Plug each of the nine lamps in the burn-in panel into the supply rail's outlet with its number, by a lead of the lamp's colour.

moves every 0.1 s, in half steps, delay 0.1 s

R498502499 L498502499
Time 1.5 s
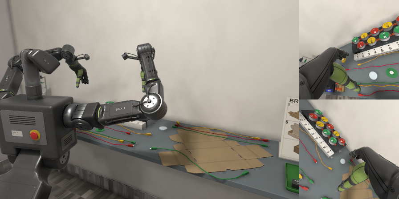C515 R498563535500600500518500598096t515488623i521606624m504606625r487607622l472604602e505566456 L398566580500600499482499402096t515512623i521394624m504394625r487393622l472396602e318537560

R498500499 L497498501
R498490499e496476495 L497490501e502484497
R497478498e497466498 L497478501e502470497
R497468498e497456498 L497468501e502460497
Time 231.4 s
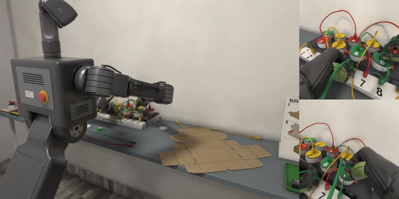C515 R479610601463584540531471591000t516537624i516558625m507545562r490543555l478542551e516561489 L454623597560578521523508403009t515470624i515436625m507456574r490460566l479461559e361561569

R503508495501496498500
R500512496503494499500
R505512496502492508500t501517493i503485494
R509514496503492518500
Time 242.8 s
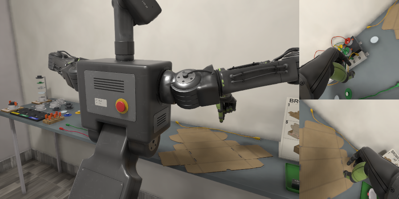C515 R585588489507600496548500588009t515530624i515564626m506544574r490540566l479539560e608521405 L472588552492600504451500413009t515470624i515436625m507456574r490460566l479461559e387529528

R514508511499498494500e502504508 L518508509503504502500
R535516524496496491500e505512515 L542516519508510505500
R555526539495494485500e506520528 L567526533512514510500
R570532551496492481500e507526535 L585532541516518512500
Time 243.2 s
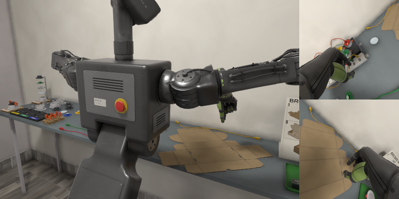C515 R589589491511599494547500588009t515530624i515564626m506544574r490540566l479539560e609523407 L476590554491599507448502414009t515470624i515436625m507456574r490460566l479461559e392528532

R575534554494490480500e504514538 L592532546518520513500
R575532554494492480500 L589532546518520513500
R573530553495492478500 L587530545518520513500
R571532552495490478500 L587532545519520512500e599502519
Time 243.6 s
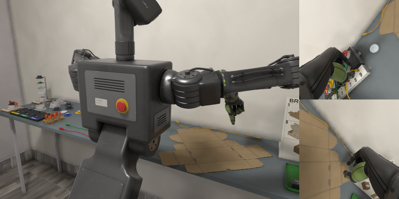C515 R605596504525596490541498591009t515530624i515564626m506544574r490540566l479539560e610527417 L495597565482596521436505423009t515470624i515436625m507456574r490460566l479461559e414527542

R573532553495490478500 L587532545519520512500
R575532554495490478500 L589532546519522514500
R575534554495490478500e492526554 L589532546519522514500
R575532554495492478500 L586532547519520512500
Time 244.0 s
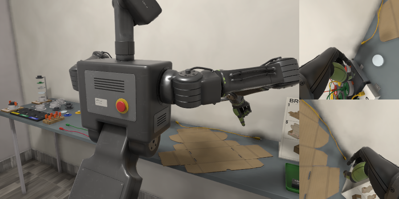C515 R622603516541590488533497594009t515530624i515564626m506544574r490540566l479539560e609530429 L515603576477590537424507435009t515470624i515436625m507456574r490460566l479461559e437531545

R573532553495492478500 L586534547519520512500e591520486
R572534555495490478500 L585534546519522512500
R570540551495490478500 L585538546520522513500
R565548548494490475500 L577548543519522514500e576568470
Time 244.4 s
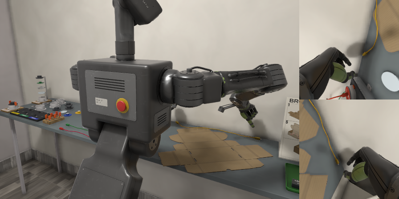C515 R639610528556582487526497596009t515530624i515564626m506544574r490540566l479539560e605537442 L535610587475582552414506449009t515470624i515436625m507456574r490460566l479461559e458537543

R548556537496490476500 L555558532518520513500e554582470
R527562521496490481500e475562536 L529566521517518511500e537572471
R510552506496492483500 L511558509514514508500
R501538498497496489500 L499542502508510505500
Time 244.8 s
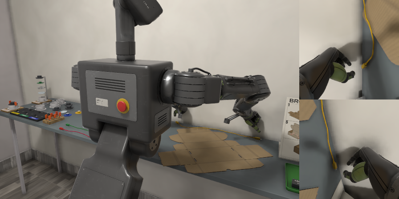C515 R651622537569572488519498598009t515530624i515564626m506544574r490540566l479539560e599549453 L549622594476572566407503463009t515470624i515436625m507456574r490460566l479461559e471553536

R497520498 L496524500
R496506500501500498500
hold
hold
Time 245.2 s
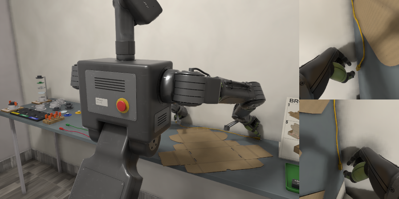C515 R651627537572568489517498599009t515530624i515564626m506544574r490540566l479539560e597554455 L549628595477568569406502467009t515470624i515436625m507456574r490460566l479461559e473558534

hold
hold
L494500501
L493502500
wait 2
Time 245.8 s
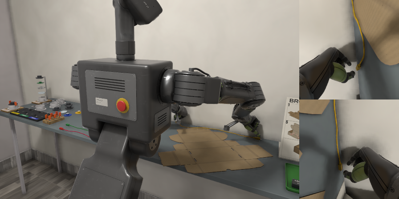C515 R651627537572568489517498599009t515530624i515564626m506544574r490540566l479539560e597554455 L549628595477569569406502467009t515470624i515436625m507456574r490460566l479461559e473558534

L498500499
hold
R497504498501498498500
R497512498501496498500
R497520498
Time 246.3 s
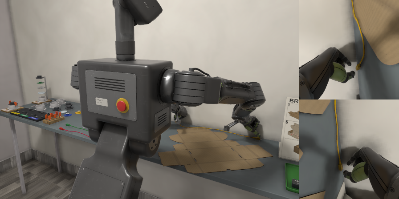C515 R651628537573568490516498599009t515530624i515564626m506544574r490540566l479539560e597554454 L549628595477569569406502467009t515470624i515436625m507456574r490460566l479461559e473558534

R496522500500498500500
R496520500
R498514499
R498506496
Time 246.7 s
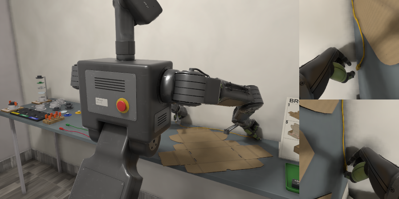C515 R651632537573568490515498599009t515530624i515564626m506544574r490540566l479539560e596558455 L549628595477569569406502467009t515470624i515436625m507456574r490460566l479461559e473558534

R493502493
R489502488
R485500483500498500500
R484500480
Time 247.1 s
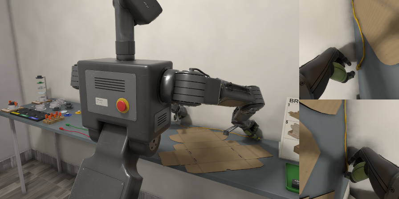C515 R649633535573568491514498599009t515530624i515564626m506544574r490540566l479539560e597558454 L549628595477569569406502467009t515470624i515436625m507456574r490460566l479461559e473558534

R486500484500498500500
R489492491
R495478497e509474496
R499472502500506500500e504474505
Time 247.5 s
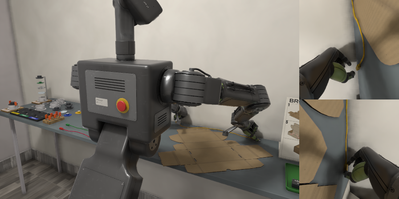C515 R647632533573568492513498599009t515530624i515564626m506544574r490540566l479539560e600556450 L549628595477569569406502467009t515470624i515436625m507456574r490460566l479461559e473558534

R500476504500516500500e494478517
R499484506500526500500
R499492506500534500500
R500498504498538499500
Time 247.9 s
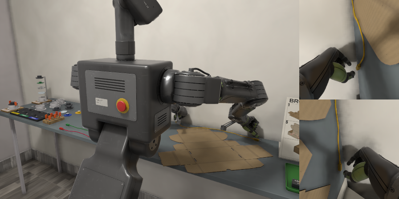C515 R648627533571568481527498596009t515530624i515564626m506544574r490540566l479539560e598553453 L549628595477569569406502467009t515470624i515436625m507456574r490460566l479461559e473558534

R500500504498538499500
R500504504500536500500
R500502504500532500500
R499502502500526500500
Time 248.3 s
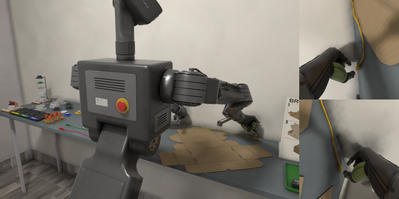C515 R648627534562568462553498585009t515530624i515564626m506544574r490540566l479539560e590557463 L549628595477569569406502467009t515470624i515436625m507456574r490460566l479461559e473558534

R499500502500518500500
R497500501500510500500
hold
hold
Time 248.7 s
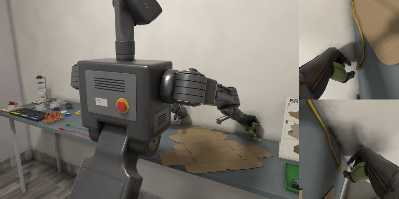C515 R648627534557569455563498578009t515530624i515564626m506544574r490540566l479539560e581562470 L549628595477569569406502467009t515470624i515436625m507456574r490460566l479461559e473558534

R500506496507508507500 L496510500
R501508494513514513500 L496518500500502500500
R501508494515514514500 L498516499
R501506494512510510500 L498508499
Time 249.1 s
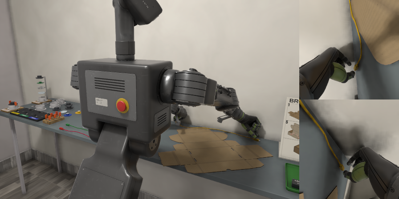C515 R648629533549575456568498573009t515530624i515564626m506544574r490540566l479539560e580563471 L548630595478569569405502468009t515470624i515436625m507456574r490460566l479461559e473559534

R500514496506506506500 L498512499
R499520497 L497518498
R494518499e476512511 L497518498
R495508497e501498498 L497512501
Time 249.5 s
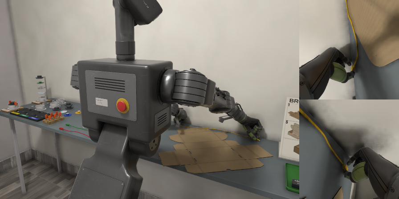C515 R648632533544579457571498570009t515530624i515564626m506544574r490540566l479539560e574566474 L548633595478569569405502468009t515470624i515436625m507456574r490460566l479461559e473561533

R499504494e502496497 L498506499
R498502496e498494499
Re500494500
Re501494498 Lt501500500
